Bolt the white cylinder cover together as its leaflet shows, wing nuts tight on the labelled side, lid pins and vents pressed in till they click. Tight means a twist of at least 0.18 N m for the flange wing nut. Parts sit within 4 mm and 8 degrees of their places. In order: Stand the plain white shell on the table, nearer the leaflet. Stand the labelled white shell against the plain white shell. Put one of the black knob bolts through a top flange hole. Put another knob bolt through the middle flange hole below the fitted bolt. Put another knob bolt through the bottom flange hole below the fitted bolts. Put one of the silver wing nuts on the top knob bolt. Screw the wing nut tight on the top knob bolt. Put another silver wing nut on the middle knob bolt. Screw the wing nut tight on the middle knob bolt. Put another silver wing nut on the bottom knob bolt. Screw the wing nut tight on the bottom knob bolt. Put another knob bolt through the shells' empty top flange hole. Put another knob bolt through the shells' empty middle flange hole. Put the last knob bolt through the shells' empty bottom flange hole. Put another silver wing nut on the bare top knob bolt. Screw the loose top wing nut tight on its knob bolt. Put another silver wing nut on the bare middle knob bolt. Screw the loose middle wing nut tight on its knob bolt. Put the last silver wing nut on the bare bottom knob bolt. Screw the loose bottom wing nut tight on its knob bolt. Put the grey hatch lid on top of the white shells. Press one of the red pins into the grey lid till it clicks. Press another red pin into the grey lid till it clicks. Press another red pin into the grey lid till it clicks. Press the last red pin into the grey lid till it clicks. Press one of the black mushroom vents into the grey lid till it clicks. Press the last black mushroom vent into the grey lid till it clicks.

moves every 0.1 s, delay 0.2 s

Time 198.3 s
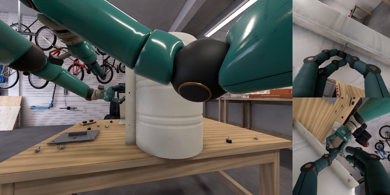C500 R456479342500536593437428528020t500481645i512518647m488518647e522493287 L476498378598499480493593463003t500516645i512485646m488506641e409471320 E516500

R531502514518517521500 Lt500480491i500524488m500507496
R532503515518515520500 Lt500478489i500526487m500508495
R530503513517512518500 Lt500475487i500529485m500509494
R526502511516510515500
R518501508511507510500 Lm500509495
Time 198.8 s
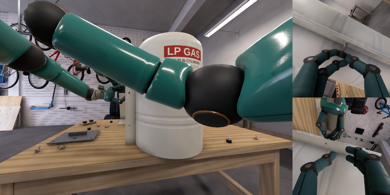C500 R473479350524512596481403517020t500481645i512518647m488518647e527502287 L476498378598499481494593463001t500515644i512485646m488509640e409471320 E516500

R511501506507504506500 Lt500479489i500527486m500507496
R505501503 Lt500479490i500526487m500506496
R502501500501500501500 Lt500484494i500523490m500502499
Lt500485494i500522490
R500500500 Lt500490496i500518492m500499501
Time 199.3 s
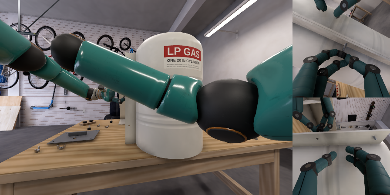C500 R482479354533500594500400500020t500481645i512518647m488518647e531507287 L476498378598499481494593463000t500515644i512485646m488509640e409471320 E516500

R500500501 Lt500485494i500521491m500502499
R499500504500502500500 L499500500t500481492i500524489m500505497
R498501508500504500500 L497500501500501500500t500478489i500526487m500507495
R496502511500506500500 L495500502499502500500t500480490i500525488m500506496
R496503514500506500500 L494500503t500486494i500521491m500501499
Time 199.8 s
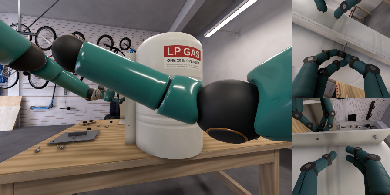C500 R482480355534500594500400500020t500481645i512518647m488518647e531507287 L476498378598499480494593463001t500515645i512485646m488509641e409471320 E516500

R496502514500506500500 L495499503499501500500t500492497i500517493m500497502
R497502513501505501500 L497499502
R497501509 Lt500491496
R499500505500501500500
hold
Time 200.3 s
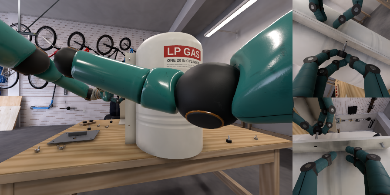C500 R481481362545499589501400499020t500481645i512518647m488518647e522501285 L474497379598499478492592462002t500516645i512485646m488508641e412473321 E516500

R500501502i500501500
hold
hold
L494500498
L486500494
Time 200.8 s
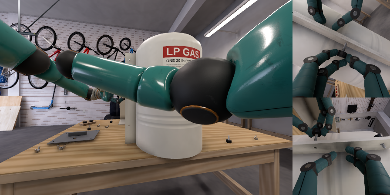C500 R480481363546499589501400499020t500481645i512518646m488518647e521500285 L474497379598499478493592462003t500516645i512486646m488507642e411473322 E516500

Ri500501501 L477501490
L471501487
L475500489
L483500492
L492501496
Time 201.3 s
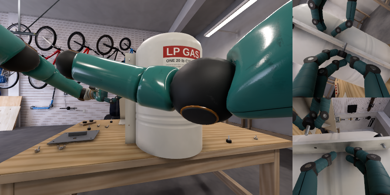C500 R480481363546499589501400499020t500481645i512518646m488518647e521500285 L464498375598499478493592462003t500516645i512486646m488507642e405472318 E516500

hold
Ri500502500
hold
R500500499 L500500501
R500497492499498499500 L500500505501499500500
R500495486499497499500i500500501 L501500509501498501500
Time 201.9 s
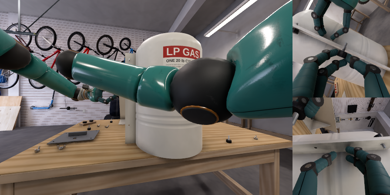C500 R480481363546499589501400499020t500481645i512518646m488518647e521500285 L460498373598499478493592462003t500516645i512486646m488507642e402471316 E516500

R500497490i500499500 L506501514501497501500
R500499496500499500500 L511501518501497501500
R500500500 L517501518
L524501516500501500500
L527500510500505499500
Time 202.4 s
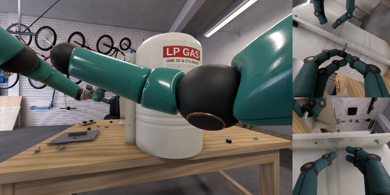C500 R480480359542500591500400500020t500481645i512519647m488518647e524502285 L462498379598500482493593463003t500516645i512486646m488507642e406473319 E516500

L525499504500507499500
L519499500500506499500
L513499497500505499500
hold
L502500499
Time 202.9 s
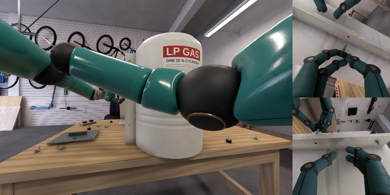C500 R480480359542500591500400500020t500481645i512518647m488518647e523502285 L475498383596500473490593464003t500516645i512486646m488507642e423481326 E516500

hold
hold
hold
hold
R499501502501500500500 L499500499500498500500
R498501504502500499500 L499500496501496500500
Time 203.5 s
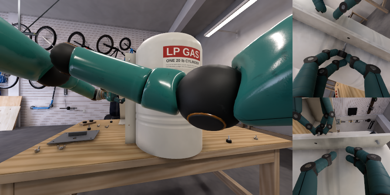C500 R480480359542500591500400500020t500481645i512518647m488518647e524502285 L476498382596499471490593464003t500516645i512486646m488507642e425482326 E516500

R497501505502499499500 L499500493501497500500t500488495m500501499
R497501505 L500500494t500489496i500516494m500499500
R499501505501500500500 L501500497500499501500
R499500503
hold
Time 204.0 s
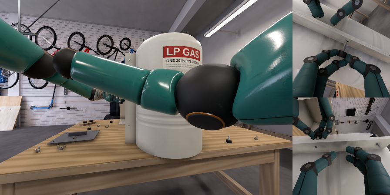C500 R479480361542497591499400497020t500481645i512518647m488518647e523502285 L476498380597499475492593464002t500516645i512486646m488508641e416476324 E516500

hold
hold
L500500499
L501501498
L501500497e500496501
L501500497499501499500e501495499
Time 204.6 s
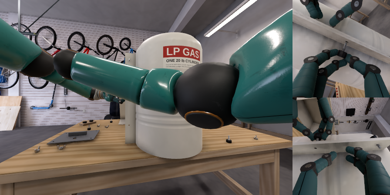C500 R479480362542497591499400497020t500481645i512518647m488518647e522501285 L476498380597500476491593464003t500516645i512486646m488507641e415475323 E516500

L501500497e499497499
L501501497500500500500t500488495i500517493m500501500e496498499
Le497497498
Lt500490496i500516493m500500501
hold
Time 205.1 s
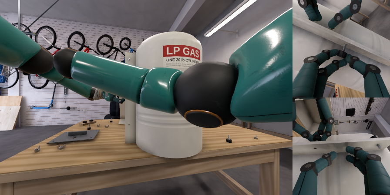C500 R479480362542497591499400497020t500481645i512518647m488518647e523501285 L477498378597499475492593464002t500516645i512486646m488507641e414473322 E516500

Lm500499500
hold
L500500498
L501500496
L501500494
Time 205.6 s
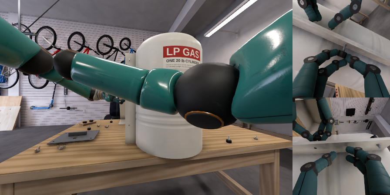C500 R479480362542497591499400497020t500481645i512518647m488518647e523501285 L477498378597499475492593464003t500516645i512486646m488507641e414473322 E516500

L501499492
L501499494
L501500496
L501500498
hold
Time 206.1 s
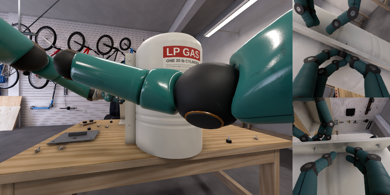C500 R479480362542497591499400497020t500481645i512518647m488518647e523501285 L478498375597499475492593464003t500516645i512486646m488507641e410471321 E516500

hold
hold
Lt500495498i500508497
Lt500499500i500501500
Lt500501500i500499500m500498500
Lt500503500i500498500m500497500
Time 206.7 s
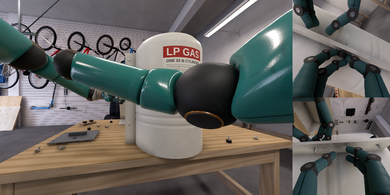C500 R479480362542497591499400497020t500481645i512518647m488518647e523501285 L478498375597499475492593464003t500517645i512486646m488507641e410470320 E516500

Lt500504500i500497500m500495501
Lt500509500i500492500m500485503
Lt500510500i500493500m500478504
L500501499t500510501i500497500m500480504
Lt500509501m500486503
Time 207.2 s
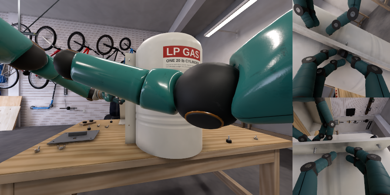C500 R479480362542497591499400497020t500481645i512518647m488518647e522501285 L478498375597499476492593464012t500520645i512481647m488501642e410470320 E516500

Lt500508501i500501500m500492501
hold
L500500500m500498500
Lt500503501
hold
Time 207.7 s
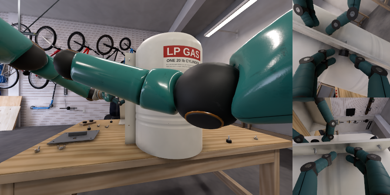C500 R479480362542497591499400497020t500481645i512518647m488518647e523501285 L478498375597499476492593464033t500529645i512478647m488479646e410470320 E516500

Lt500501501
hold
Lt500500501
hold
Lt500500501
R500500499t500493500i500507500m500507500 L500500500t500499500
R498500495 L497500501
R496500491 L492500502
R493501486i500502500 L486499504t500498500
R492501484 L483499506t500496500
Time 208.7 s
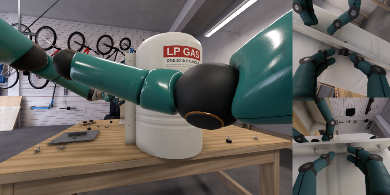C500 R478480361542497591499400497030t500476645i512523647m488523647e522502285 L477498375597499475492593464033t500528646i512478647m488479646e410471321 E516500

R494501487 L482500506t500496500
R497501492 L484501505
R498500496 L488500504
L493500502
hold
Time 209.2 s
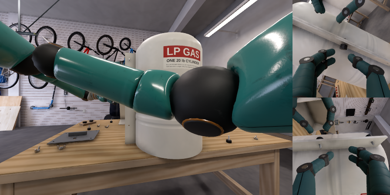C500 R475481354542497591499400497034t500474645i512525647m488525647e521503283 L468498378597499475492593464029t500524646i512478647m488479646e411474321 E516500

hold
hold
B501501504
B504501512
B507502522
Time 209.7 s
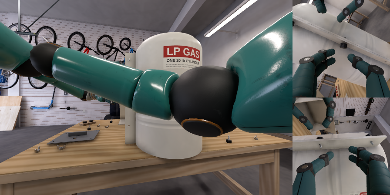C500 R475480354542497591499400497034t500474645i512525647m488525647e520503283 L467498378597499475492593464028t500524646i512478647m488479646e411475322 E516500

L500501501 B510503531
B513503540
B515504549
B517505556
B519506563
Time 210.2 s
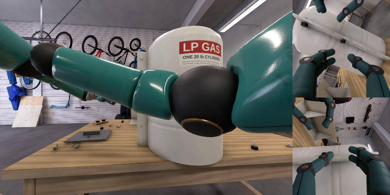C500 R475480354542497591499400497034t500474645i512525647m488525647e522503282 L467498378597499475492593464028t500524646i512478647m488479646e414475322 E516500

B521507568
B523507573
B524507576
B524508578
B524508579
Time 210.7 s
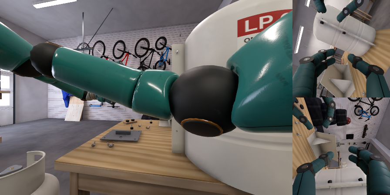C500 R475481354542497591499400497034t500474645i512525647m488525647e522503281 L467498378597499475492593464028t500524646i512478647m488479646e415475322 E516500

B524508579
B524507576
B523507573
B521507570
B520506565
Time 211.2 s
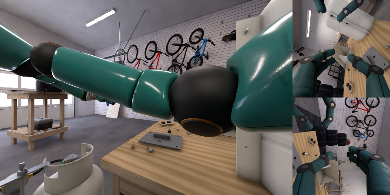C500 R475480354542497591499400497034t500474645i512525647m488525647e522503281 L467498378597499475492593464028t500524646i512478647m488479646e415475322 E516500

B518505559
B516505553
B514504544
B511503535
B508502526
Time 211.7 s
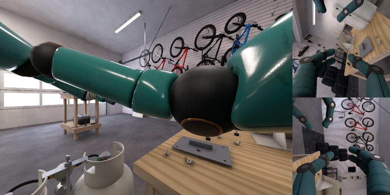C500 R475480354542497591499400497034t500474645i512525647m488525647e521503281 L467498378597499475492593464028t500524646i512478647m488479646e413475322 E516500

B505501517
B502500507
hold
hold
hold
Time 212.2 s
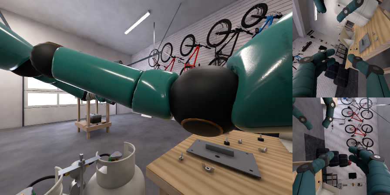C500 R475481354542497591499400497034t500474645i512525647m488525647e520503283 L467498378597499475492593464028t500524646i512478647m488479646e411475321 E516500

hold
E494501
E473504
E441508
E407512
E381515
E370517
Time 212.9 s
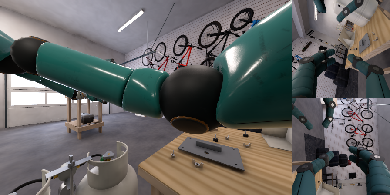C501 R463480350533497594499400497034t500474645i512525647m488525647e515503284 L452498374599499485495593463028t500524646i512478647m488479646e402475312 E510501

E375516
E397514
E431509
hold
hold
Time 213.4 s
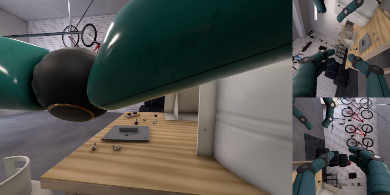C505 R395478302469497595501400497034t500474645i512525647m488525647e476501280 L372496314588499548518593468028t500524646i512478647m488479646e370473235 E473506

hold
hold
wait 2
R500500501 L500500499
R500502506498501499500 L503503495
R500506513495503497500 L507507490
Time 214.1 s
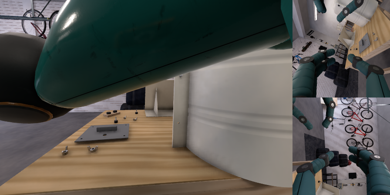C506 R386478288457497590502400497034t500474645i512525647m488525647e469500277 L362495297581499558522593471028t500524646i512478647m488479646e370472218 E466506

R500511524490506496500 L512512483
R501514534486509495500 L516516475
R504519544482512494500 L521521466
R506522549480513495500 L525524461
R510523550479515497500 L526526459
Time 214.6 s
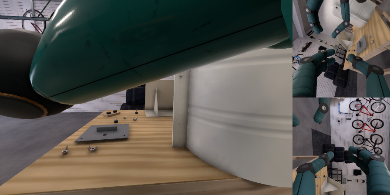C506 R386482298466512593496401512034t500474645i512525647m488525647e469499277 L367500289581499559523593471028t500524646i512478647m488479646e368469208 E466506

R515525550478517498500 L527527458
R519525548478517500500 L526527458e503496472
R521525547479517502500 L525526460e504495477
R525525547480518503500 L523523465
R528525546480519505500 L519520470
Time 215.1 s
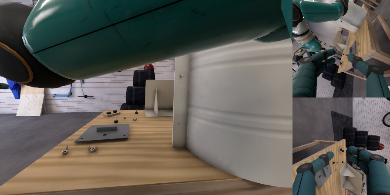C506 R394497326494551586501414551034t500474645i512525647m488525647e468490282 L381515267581498559523593471028t500524646i512478647m488479646e368466187 E466506

R529524543481519506500 L513514479
R531526542482519507500 L508508487
R534526542483520508500 L504504494
R536526541484520508500
R537525538485519508500
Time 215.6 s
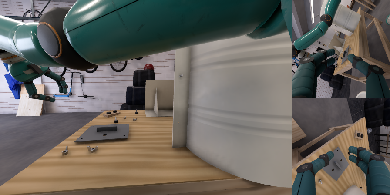C506 R409511350515579559531439573034t500474645i512525647m488525647e471483295 L390524253581498559523593471028t500524646i512478647m488479646e370466180 E466506

R539525537486519509500
R540525537487519510500
R541525536487519510500
R542525534487518510500
R542524532489518510500
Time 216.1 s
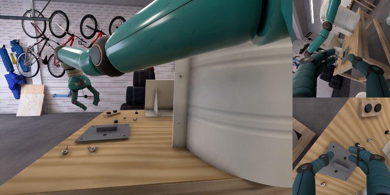C506 R431526371516595527566469568034t500474645i512525647m488525647e481485313 L391524252581499559523593471028t500524646i512478647m488479646e370466179 E466506

R538522529490516509500
R532518524492513508500
R523512516495509506500
R514508510497506503500
R506504505
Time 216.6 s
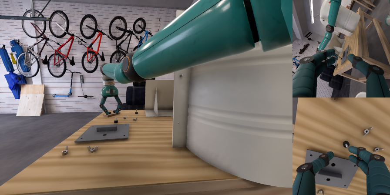C506 R452539387503600503588496547034t500474645i512525647m488525647e495488326 L391524252581499559523593471028t500524646i512478647m488479646e370466179 E466506

hold
R500500500500500500500
hold
R499500500m500499500
R497503500t500505499i500496499m500495499
